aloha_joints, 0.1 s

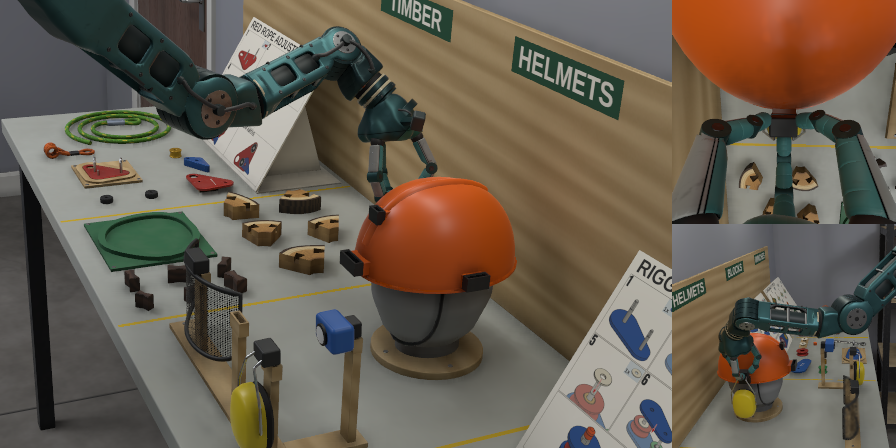R joints -23 41 63 -45 -78 -138, 627 102 199, 4 -31 -95, -90 40 -17, 26, tips 0 -26 152, 21 12 152, -12 7 149. Torso joints 825. Base. Camera -31 -1284 806, 34 85 -39, 93 -35 5
[-0.404, 0.724, 1.092, -0.792, -1.362, -2.410, 0.17, 0.000, -0.026, 0.152, 0.021, 0.012, 0.152, -0.012, 0.007, 0.149, 0.825, 0.000, 0.000, 0.000]

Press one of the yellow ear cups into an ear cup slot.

[-0.402, 0.729, 1.044, -0.798, -1.331, -2.381, 0.07, 0.001, 0.008, 0.132, -0.012, -0.018, 0.120, -0.002, -0.006, 0.141, 0.825, 0.000, 0.000, 0.000]
